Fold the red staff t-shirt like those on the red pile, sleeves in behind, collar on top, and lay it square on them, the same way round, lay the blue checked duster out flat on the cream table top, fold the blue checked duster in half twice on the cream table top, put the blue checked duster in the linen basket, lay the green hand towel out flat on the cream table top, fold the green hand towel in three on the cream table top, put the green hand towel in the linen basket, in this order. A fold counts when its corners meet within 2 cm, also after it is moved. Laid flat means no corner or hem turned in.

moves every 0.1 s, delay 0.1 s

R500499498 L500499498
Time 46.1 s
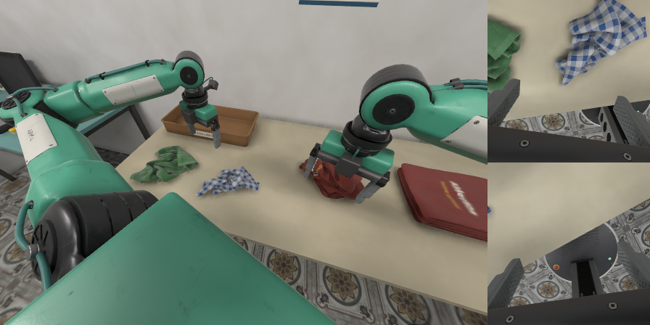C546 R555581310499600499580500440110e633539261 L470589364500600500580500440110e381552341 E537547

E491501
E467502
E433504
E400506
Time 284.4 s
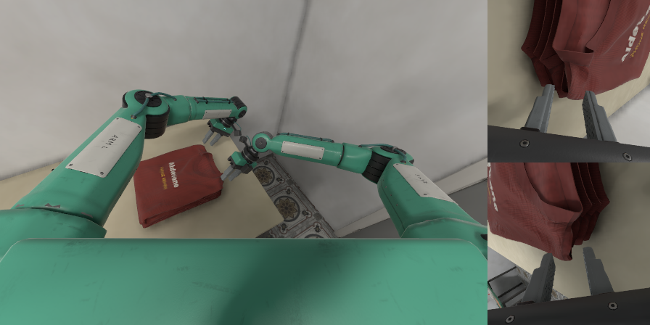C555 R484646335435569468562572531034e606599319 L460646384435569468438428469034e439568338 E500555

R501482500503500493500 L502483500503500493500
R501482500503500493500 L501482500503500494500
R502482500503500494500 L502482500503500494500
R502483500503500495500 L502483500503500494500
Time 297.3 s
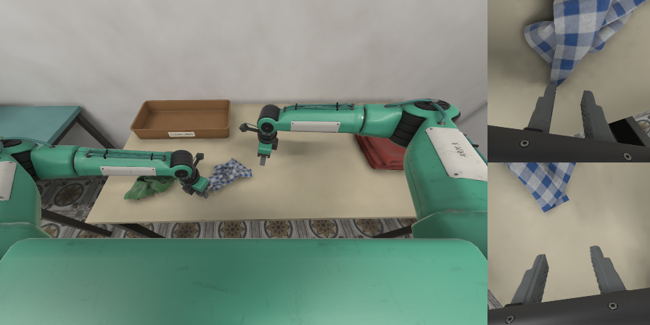C555 R523644358500600500518500598050e610567329 L460663325515599493589483457030e368576304 E500555

L496500501493500486500
L496500501493500485500
L495500501493500485500
L495500501493500485500
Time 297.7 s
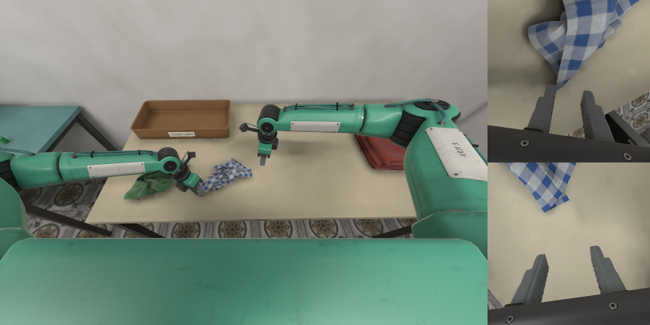C555 R523644358500600500518500598050e610567329 L458663325536592482583460460030e361577296 E500555

L495499501493500485500
L496499501493500486500
L498500500493500486500
L501502499493500485500
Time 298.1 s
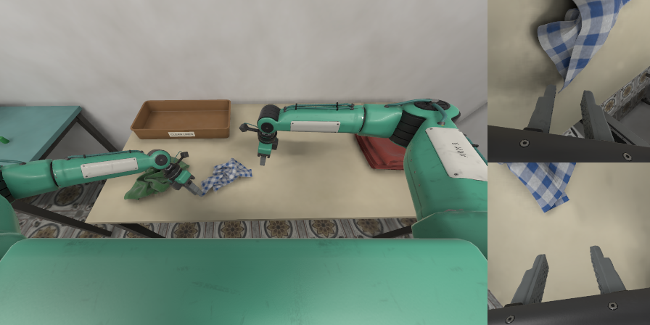C555 R523644358500600500518500598050e610567329 L455664326555579473571439466030e358580290 E500555

L502503498494500486500
L503503498495500488500e504512499
L503502498496500490500
L502501498497500492500
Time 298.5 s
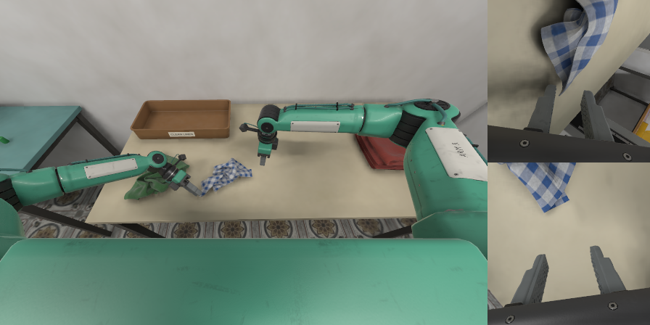C555 R523644358500600500518500598050e610567329 L456665326570563467557423472030e359585287 E500555

L502500499498500496500
hold
L501499499
hold
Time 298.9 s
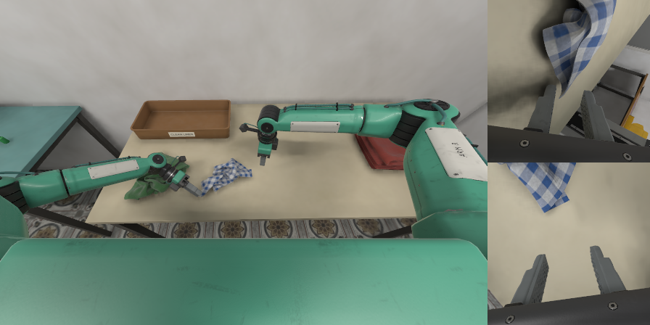C555 R523644358500600500518500598050e610567329 L456666326574557465551418475030e359588287 E500555

hold
hold
L501499499
hold
L502499499
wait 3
L503499497
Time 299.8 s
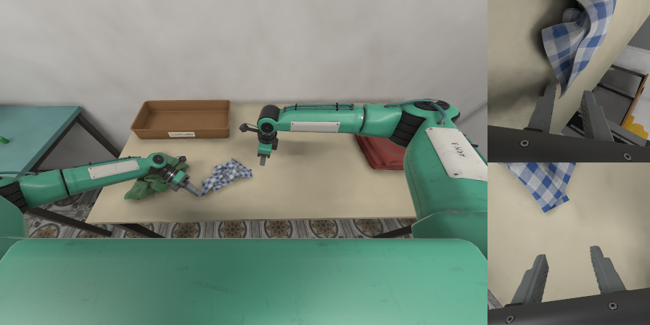C555 R523644358500600500518500598050e610567329 L456666326574557465551418475030e359588287 E500555

L505499496
L508500495
L510500495
L509500496
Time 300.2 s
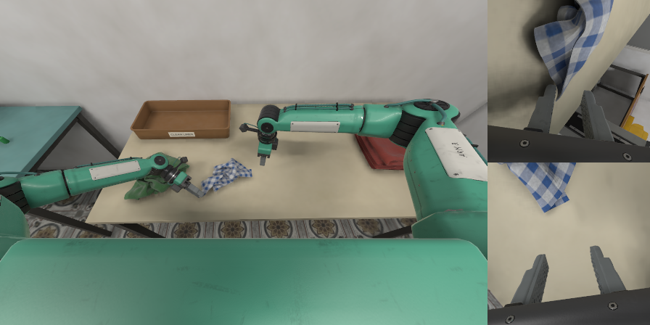C555 R523644358500600500518500598050e610567329 L459666325574557465551418475030e360588287 E500555

L506499497
L504499497
hold
hold
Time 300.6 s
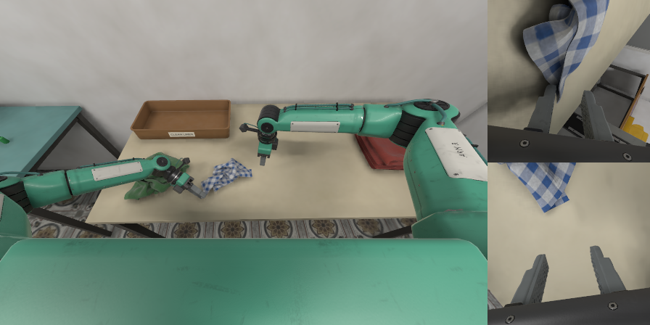C555 R523644358500600500518500598050e610567329 L461666324574557465552418475030e360589288 E500555

hold
L504499498
L508499497
L507499498
hold
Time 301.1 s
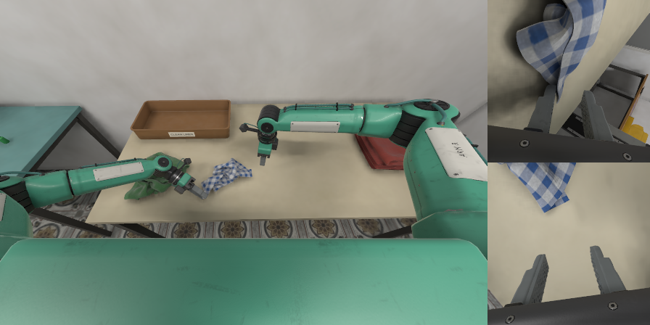C555 R523644358500600500518500598050e610567329 L463666323574557465551418475030e361589288 E500555

hold
hold
L501500499500500500497
hold
L501499499500500500497
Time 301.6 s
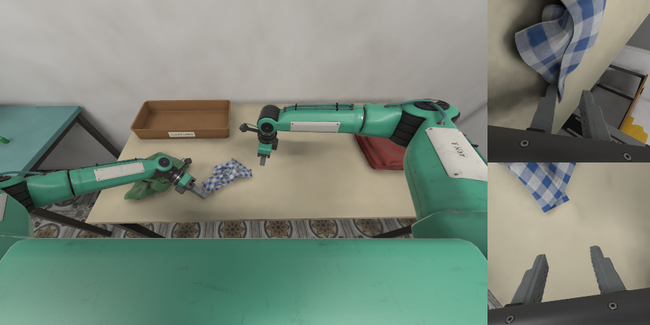C555 R523644358500600500518500598050e610567329 L463666323574557465551418475027e361590288 E500555

hold
L500499499500500500497
hold
L501499499500500500497
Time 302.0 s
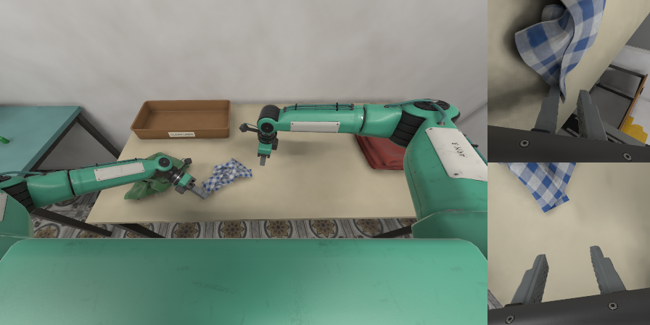C555 R523644358500600500518500598050e610567329 L463666323574557465551418475021e361590288 E500555

hold
L501499499500500500497
hold
L501499499500500500497
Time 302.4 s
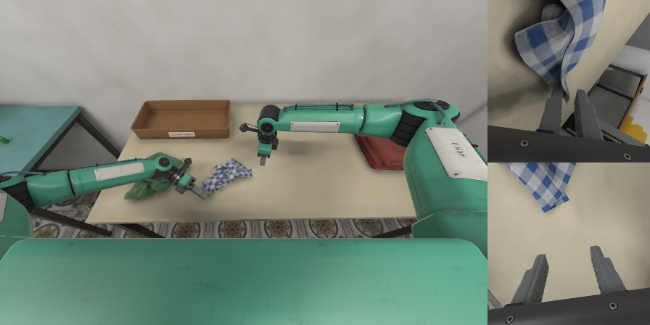C555 R523644358500600500518500598050e610567329 L463666323574557464551418475015e361590288 E500555

hold
L500499499500500501497
hold
L501499499501500500497
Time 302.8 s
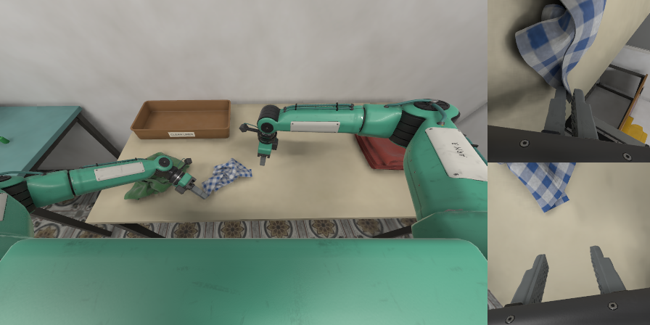C555 R523644358500600500518500598050e610567329 L463666323574557464552418475008e361590288 E500555

hold
L501499499500500500500
hold
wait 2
R503498498500499503500 L501493502503501502500
